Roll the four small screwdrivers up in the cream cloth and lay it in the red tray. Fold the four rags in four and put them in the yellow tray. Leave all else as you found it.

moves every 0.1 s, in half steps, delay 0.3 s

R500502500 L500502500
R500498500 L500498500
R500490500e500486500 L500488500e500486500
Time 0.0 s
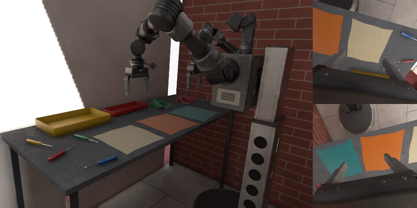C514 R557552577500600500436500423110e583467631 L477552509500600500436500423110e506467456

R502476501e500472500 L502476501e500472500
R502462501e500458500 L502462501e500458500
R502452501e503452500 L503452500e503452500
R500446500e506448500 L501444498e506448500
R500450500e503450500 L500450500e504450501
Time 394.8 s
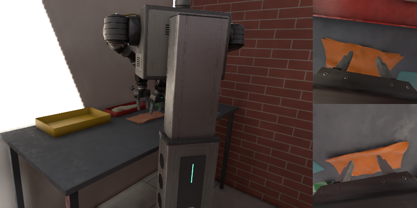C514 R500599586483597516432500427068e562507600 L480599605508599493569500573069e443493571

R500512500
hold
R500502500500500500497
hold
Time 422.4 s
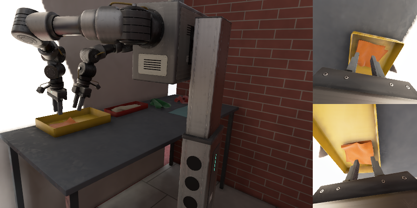C514 R394581533474596490576514437034e454491577 L377581514493599514424486563034e388484450

R544498504502508489500 L507498482495508496500
R573496507503514481500 L510494469491514495500
R591494507504518477500 L514492462488518492500
R604492508505522475500e506486518 L514490459487520491500
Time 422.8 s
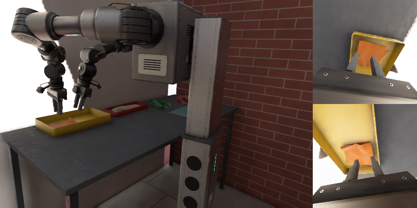C514 R398581533477597491575512435034e454490578 L378581512495599513425488566034e388484450

R601492508505522475500 L514492459488520492500
R577496508504516480500 L512496468491514495500
R549498505502510486500 L507498480494510498500
R520500501 L502500494497504497500
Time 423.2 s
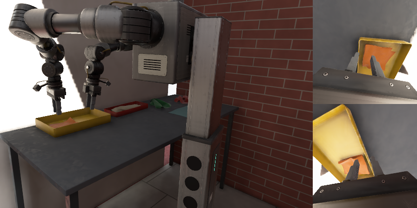C514 R414580534489599496567504426034e455489582 L380579506501600506433496574034e387481449

R508502499
R503504500501500498500 L500502500
hold
R500502500
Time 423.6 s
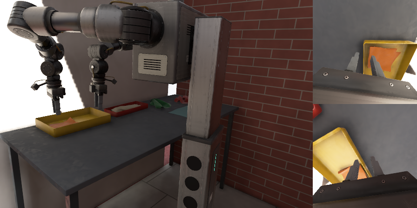C514 R423579535497600497563500422034e456488584 L381579502503600502437500578034e387480448

B500500498
B499500492
B498500482
B497500472
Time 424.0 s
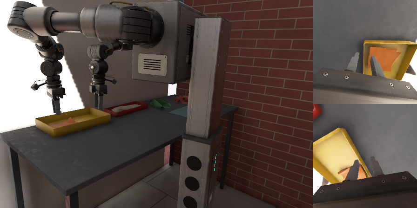C514 R423579535497600498563500422034e456488583 L381579502503600502437500578034e387480448

L503502503 B496500462
R503502503 L502502504 B495500454
L502502504 B494500445
R502502501 B494500438
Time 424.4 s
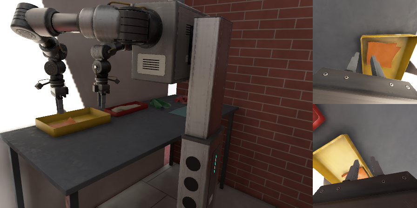C514 R427579540497600498558500419034e461488586 L384579509503600502442500581034e386480453

B493500432
B493501427
R502500501 L502500501500502500500 B492501422
B491501417
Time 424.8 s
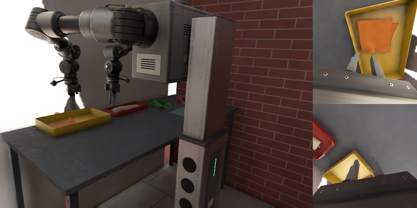C514 R440579555497600499544500410034e480488593 L393579531504600501456500590034e386480474

B491501416
B491501414
B491501415
B491501415
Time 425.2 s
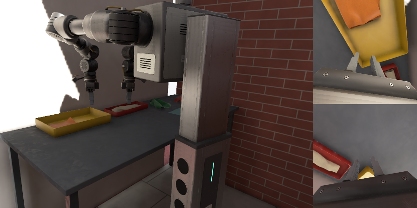C514 R463579570497600499523500403034e509488599 L411579559504600500478501598034e392480503

B492501417
R501502498 L501502498 B492501421
B492501425
B493501430
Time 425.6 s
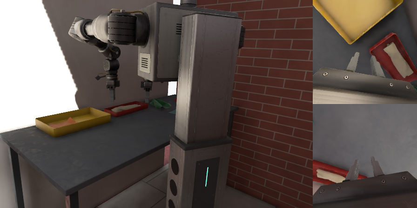C514 R490579581497600500499500400034e543488597 L437579582504600499503501600034e405480533

B494501438
B494501445
R497502500 L497502500 B495500453
L496502499 B496500460
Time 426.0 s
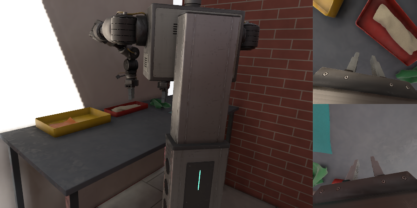C514 R518579585497600501476500403034e576488587 L467579598503600499526501597034e427480561

B497500470
B498500480
R497502500 B499500489
R496502499 L496502499500498500500 B500500493
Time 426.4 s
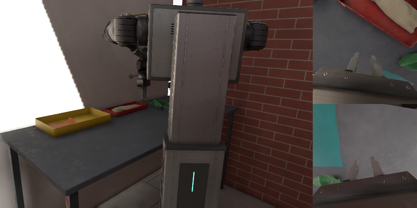C514 R531579584497600501465500406034e588488581 L481579603503600498536501593034e436480569

B500500488
B501500475
R504502501 L506502500 B502500462
B502500451
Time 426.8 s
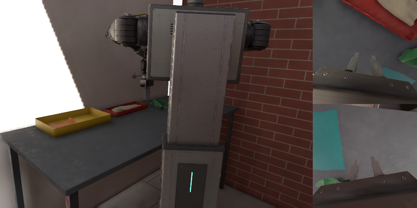C514 R534579584497600501462500407034e592488578 L485579604503600498538501592034e440480573

L507502501 B502500441
R503502500 B502500432
L501500498 B503500426
B503500421
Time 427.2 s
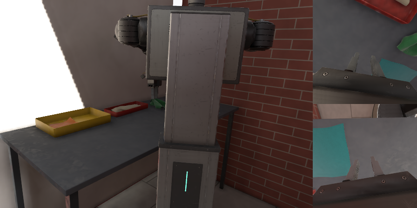C514 R551579584497600502450500414034e608488569 L505579610503600498551501586034e457480586

L503502500500502500500 B503500419
R501502498 L503502500 B503500418
B503500421
B503500425
